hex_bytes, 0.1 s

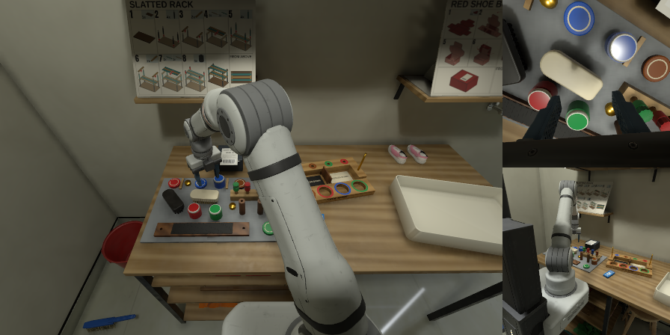R -162 598 561, 0 100 0, 82 0 57, 62. Base. Head 0 44. Camera 733, 0 69 72, 100 0 0

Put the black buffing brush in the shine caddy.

8756F78347F07F37CF709800800800800800
